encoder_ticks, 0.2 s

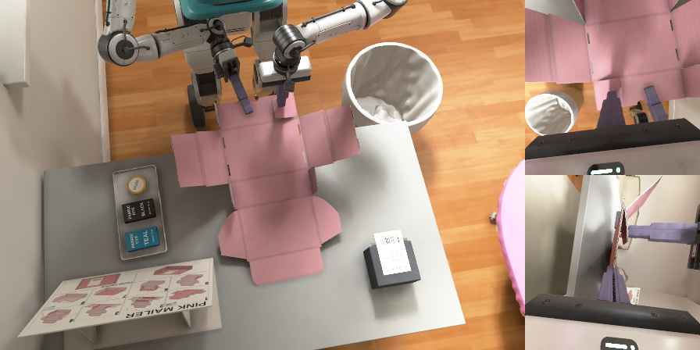R joints 57 21 -123 116 -34 -95 25, 439 -24 878, 95 22 -23, 23 0 97, 2. L joints 72 26 -79 102 72 -93 74, 446 71 910, 7 -3 -100, 1 -100 3, 0. Torso joints 400. Base. Camera 1061 -126 2083, -33 8 -94, 19 98 2
2700,2290,647,3362,1658,966,2332,2,2872,2345,1147,3208,2865,986,2886,0,400,0,0,2048

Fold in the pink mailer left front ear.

2700,2289,647,3362,1657,966,2333,0,2866,2319,1125,3194,2846,988,2903,0,401,0,0,2048
